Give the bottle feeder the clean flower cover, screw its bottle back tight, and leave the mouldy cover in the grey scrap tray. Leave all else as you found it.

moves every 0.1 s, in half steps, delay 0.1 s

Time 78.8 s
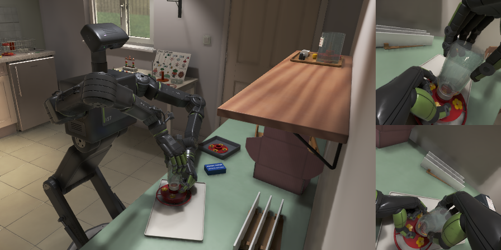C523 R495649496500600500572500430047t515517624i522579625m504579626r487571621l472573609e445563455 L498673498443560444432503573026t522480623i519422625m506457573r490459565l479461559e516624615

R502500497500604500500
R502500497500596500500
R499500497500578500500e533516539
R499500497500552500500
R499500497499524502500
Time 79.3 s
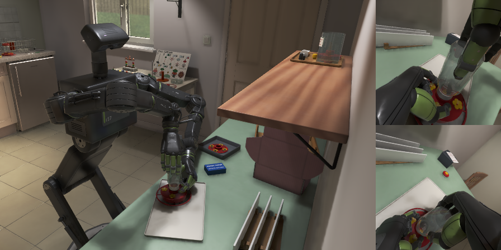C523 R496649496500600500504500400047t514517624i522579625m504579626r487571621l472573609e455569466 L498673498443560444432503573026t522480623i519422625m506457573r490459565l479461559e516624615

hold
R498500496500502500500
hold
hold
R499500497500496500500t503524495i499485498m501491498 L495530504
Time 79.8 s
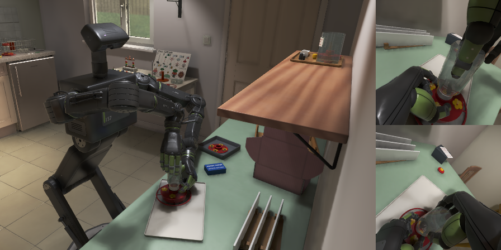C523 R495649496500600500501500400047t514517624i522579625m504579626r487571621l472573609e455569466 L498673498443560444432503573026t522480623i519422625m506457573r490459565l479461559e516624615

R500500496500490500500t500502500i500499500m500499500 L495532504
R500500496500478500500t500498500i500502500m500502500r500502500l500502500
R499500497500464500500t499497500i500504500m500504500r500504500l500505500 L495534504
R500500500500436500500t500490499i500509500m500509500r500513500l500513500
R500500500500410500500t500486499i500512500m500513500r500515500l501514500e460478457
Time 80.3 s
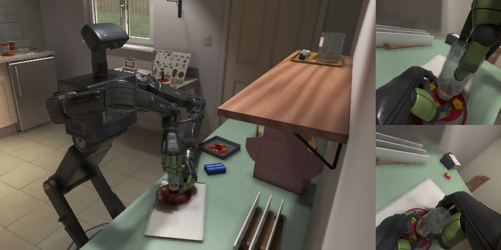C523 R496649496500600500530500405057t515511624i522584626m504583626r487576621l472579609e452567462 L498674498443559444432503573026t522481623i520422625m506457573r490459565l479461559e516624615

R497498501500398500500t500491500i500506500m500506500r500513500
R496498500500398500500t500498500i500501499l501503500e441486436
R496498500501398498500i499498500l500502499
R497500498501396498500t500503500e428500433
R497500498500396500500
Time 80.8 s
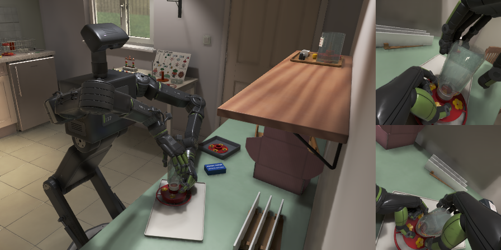C523 R495649496500600500595500469070t515504624i521589626m504590626r487589621l473588609e437565445 L498674498443559444432503573026t522481623i520422625m506457573r490459565l479461559e516624615

R497498498500400500500e438494460
R498500499500420500500
R499498497502440501500
R499500497502450501500e491468511
R499500497502452501500e502450532
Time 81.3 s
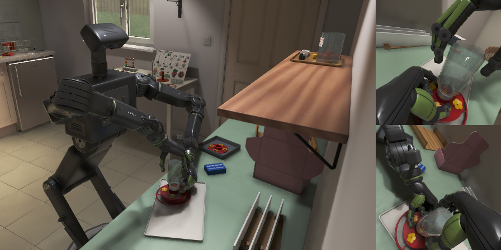C523 R494649497499600500594501534069t515505624i521589626m504590626r487589621l473588610e427562440 L498674498443559444432503573026t522481623i520422625m506457573r490459565l479461559e516624615

R499498497501458498500
R504496498499464497500e496514488
R501498498500466500500
R498502496500466500500e484582448
R496500495500466500500
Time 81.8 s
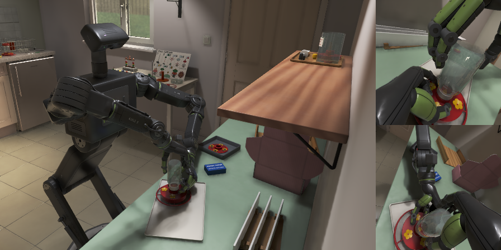C523 R495649497500600500576500565069t515505624i521589626m504590626r487589621l473588610e427561440 L498674498443559444432503573026t523481623i520422625m506457573r490459565l479461559e516624615

R498500496500466500500e491574469
R499498497500454500500e498592473
R499500495500432500500e512604484
R499500495500414500500
R499500497500402500500
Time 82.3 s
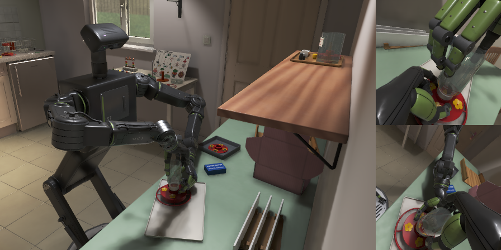C523 R494649496500600500531500595069t515505624i521589626m504590626r487589621l473588610e428588432 L498674498443560444432503573027t522481623i520422625m506457573r490459565l479461559e516624615

R499500497500396500500e569536540
R499500497500396500500 Le496512495
R500500496500396500500e578508561
R499502497498394499500e575500566
R502496497498396499500e568482569 Le499506495
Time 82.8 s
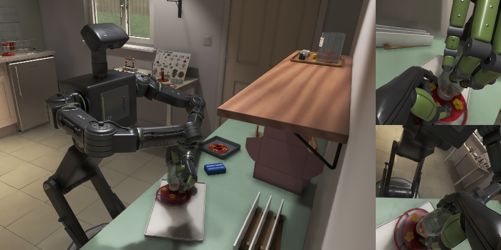C523 R494649495500600501439499580069t515505624i521589626m504590626r487589621l473588610e446594446 L498674498443560444432503573027t523481623i520422625m506457573r490459565l479461559e515625615

R500502496498396499500 L494534506
R500500496498402499500e547488561
R499498497497418498500
R499498497496442500500e521482534
R500498496497470501500
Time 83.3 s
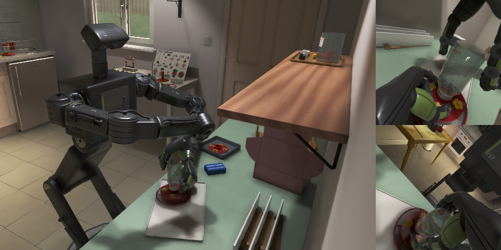C523 R495649495500600501401500513069t515505624i521589626m504590626r487589621l473588610e457591460 L498674498443559444432503573026t523481623i520422625m506457573r490459565l479461559e515625615

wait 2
R498500499
hold
Rt500503501i500499500m500498500r500497500l499501500
Rt500513501i500489500m500488500r500488500l499491500
Rt500512500r500487500
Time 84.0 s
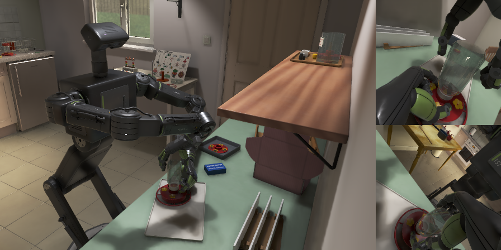C523 R495649495500600500400500509062t515508625i521586626m504586626r487585621l473585610e457590461 L498674498443559444432503573027t523481623i520422625m506457573r490459565l479461559e515625615

Ri500490500m500488500r500488500l500492499
Rt500499499m500499499r500496500
Rt501516498i500492499m500496499
Rt503532492i500485497m500492497
Rt504541487i500480495m501489497
Rt503539488m501488497
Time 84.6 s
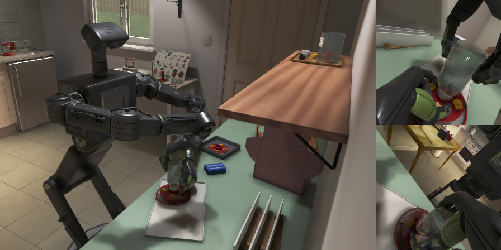C523 R495649495500600500400500509047t515516624i521578626m504579625r487575621l473577609e457590461 L498674498443559444432503573027t523481623i520422625m506457573r490459565l479461559e515625615

Rt503541486i499475494m501483496r500495500l500495500
hold
hold
hold
R497500498501524498500
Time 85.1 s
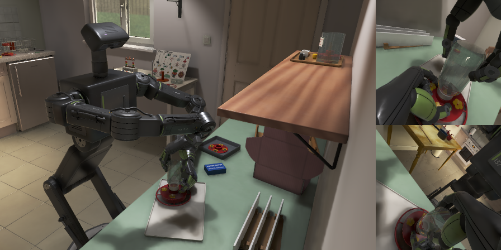C523 R495649495500600500400500509046t515517624i522578625m504579625r487571621l473573609e457590461 L498674498443559444432503573027t523481623i520422625m506457573r490459565l479461559e515625615

R497502498501550498500e483504474
R497502498501578498500 Le499510497
R497502498500600500500e454500442
R497502498502610501500
R499504497503612499500r501495499e430498427
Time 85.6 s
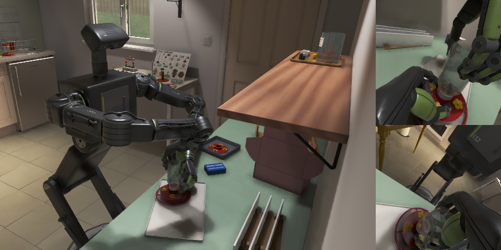C523 R495649495500600500426500567046t515517624i522578625m504579625r487571621l473573609e448591448 L498674498443559444432504573026t523481623i520422625m506457573r490459565l479461559e515625615

R499504497501612498500
R499504497500612500500e417484436
R499504497501612498500
R500504496501610498500e428458461
R499504497501594498500e449438481
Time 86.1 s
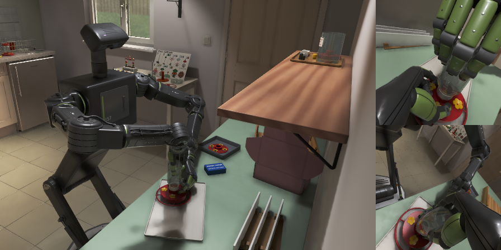C523 R494650495500600500509500600046t515517624i522578625m504579626r488570621l473573609e432588435 L498674498443560444432503573026t523481623i520422625m506457573r490459565l479461559e515625615

R500506496501576498500e471424501
R502506497500568500500
R500506496500558500500
R500506496501544498500
R500506496500536500500
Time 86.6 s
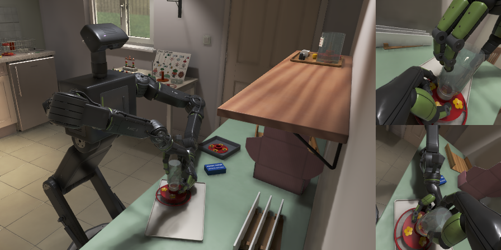C523 R494650496500600501575499566046t516517624i522578625m504579626r488570621l473573609e425564438 L497674498443560444432504573026t523480623i520421625m506457573r490459565l479461559e515625615

R499506495499534502500e516444540
R498506496500534500500e506484513
R499506495498534499500e497526482
R499506495498538499500e495556466
R499508495500560500500
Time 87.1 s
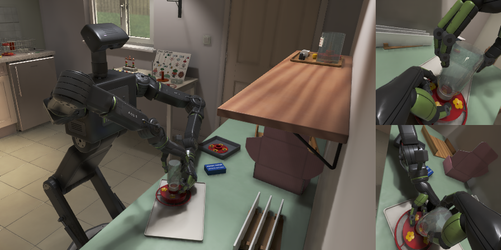C523 R494650496500600500592500539046t516517624i522578625m504579626r488570621l473573609e426562439 L497674498443559444432504573026t523480623i520422625m506457573r490459565l479461559e515625615

R500506493500580500500
R501506494498594499500
R500508496498606499500e572516544
R500508496498600499500e575506554
R499506495500582500500e562506552
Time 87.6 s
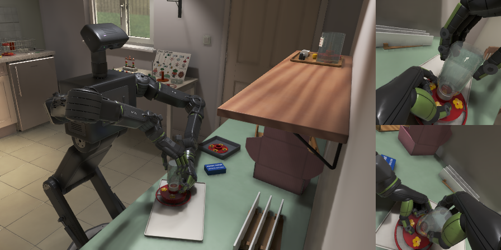C523 R495650496500600501592500461046t516517624i522578625m504579626r488570621l473573609e439569446 L497674498443560444432504573026t523480623i520422625m506457573r490459565l479461559e515625615

R499506495499568502500
R499508495499562502500
R497508493497558501500
R499500497500500500500 L499500497500500500500
Rt512542486i497478495
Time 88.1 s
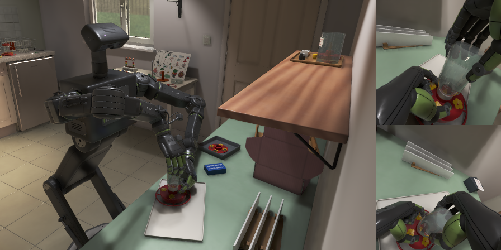C523 R495650496501600501559500419046t509516624i523576625m505579626r488572622l473573609e447571452 L497674498442559444432504573027t523480623i520420625m506457573r490459565l479461559e515625615

R498500496
hold
hold
L497498501500500500500
hold
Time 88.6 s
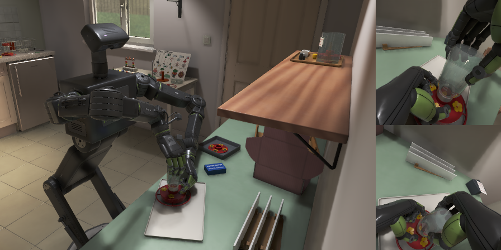C523 R495650496501600502567501426046t515516624i521577626m504578625r488569621l473573609e446570451 L498673497442559443432504573030t519483624i516420625m506457573r490459565l479461559e516624615

hold
Ri499477494m501485496r500499500
hold
L498498499
hold
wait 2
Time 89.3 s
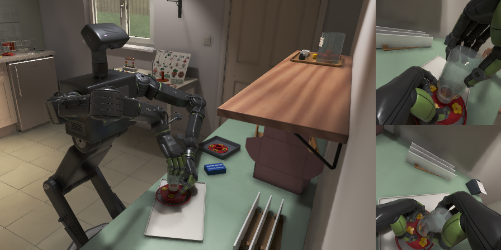C523 R495650496501600502567501426046t516516624i521577625m504578625r487569621l473573609e446570451 L498672497442559443432504573032t516485624i516419625m506457573r490459565l479461559e516624615

L498498499
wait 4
R498498499500492500500t502525495i499487498m500492499 Lt499503501i500499501
R498498499498486499500t500502500i500499500m500499500r500499500 Lt498508501i499493501m500500501r500500501
R498498499498488499500t500498500i500502500m500502500r500502500l500502500 Lt498515501i499487501l500500501
R498492499500494500500t499497500i500504500m500504500r500505500l500505500 Lt499516500i500486500m500500502
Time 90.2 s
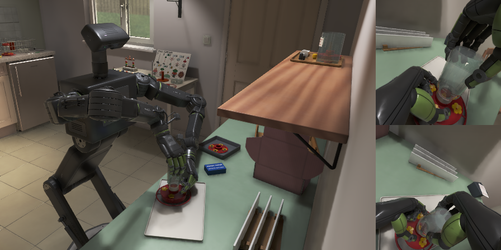C523 R495650496501600502572501430050t517513625i521578626m504579626r487569621l473573609e445570450 L498672497442559443432504573042t516491625i515412626m506457573r490460565l479461559e516624615

R498472499500490500500t499491499i500509500m500509500r500511500l500513500 L496500502t498514499m500500501
R498446499500480500500t499479499i500520500m500520500r500520501l500519498 Lt498510498
R493426496500472500500t499478499i500517500r500526500l500519496e452458478 L496494502t497507498
R488420486500466500500t499488500e435458468 L498486503e499498506
R472436462500462500500t499499500 L512480514504500498500t498501500
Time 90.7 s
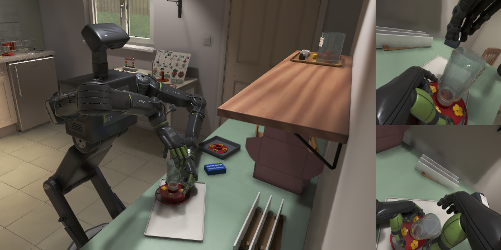C523 R495636495500600502584501446093t515490624i521598626m504599626r487597622l473596606e435562445 L498671498442559443432504573062t515507623i515403626m506457574r490459566l479461560e516624616

R455462435500462500500 L530476528509498494500t500497501
R445478420500462500500l500501500 L546462540511498490500
R445484420500464500500t500501500e370528440 L553450548513500489500
R454488433500470500500l500501500e388526460 L556438550514500488500t501498500
R465492453500478500500l500501499 L550438549513500489500
